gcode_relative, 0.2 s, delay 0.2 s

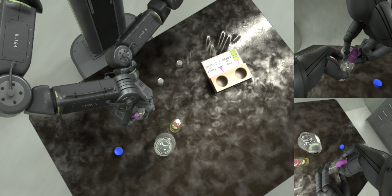R 453 -149 176, -4 44 -90, 34 -84 -43, 16, tips 12 23 104, 19 52 105, 5 52 105, -8 35 48, -18 34 43. L 450 -126 143, 49 -43 -76, -81 -55 -21, 32, tips 11 -16 105, 20 -60 106, 5 -60 105, -9 -36 47, -18 -35 43. Base. Camera 662 -230 1287, -20 13 -97, 54 84 0

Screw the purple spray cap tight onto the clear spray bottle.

T1 G91 G1 X0.0 Y0.0 Z0.0 A0.0 B0.0 C0.0 S1.5
T2 G91 G1 X0.0 Y0.0 Z0.0 A0.0 B0.0 C0.0 S16.8
